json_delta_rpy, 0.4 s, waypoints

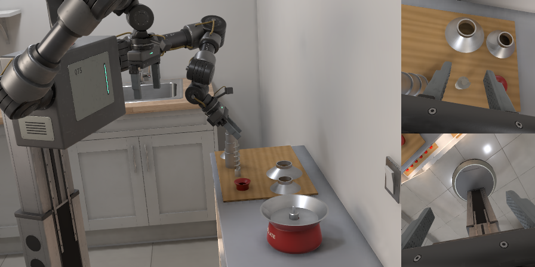R 317 4 431, 0 0 -100, 0 -100 0, 110. L 456 380 176, 62 17 -77, 28 -96 1, 50. Base. Camera 1035 -1312 791, -37 87 -32, 93 37 -7

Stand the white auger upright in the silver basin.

{"right": {"position": {"x": 0.1, "y": -0.2, "z": -0.1}}, "left": {"position": {"x": 0.5, "y": -0.5, "z": -56.4}, "rotation": {"roll": 0.0, "pitch": 0.1, "yaw": 0.5}}, "base": {"forward": 0.1, "left": 0.0, "turn_left": 0.0}}
